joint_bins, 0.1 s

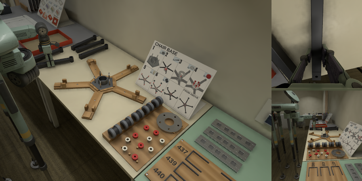R joints -115 96 81 130 79 93 3, 464 275 26, 0 0 -100, -31 -95 0, 27. Torso joints 532. Base. Camera 40 -957 828, 55 51 -66, 72 -70 6

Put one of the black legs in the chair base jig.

130 132 122 127 121 130 121 1 128 128 128 128
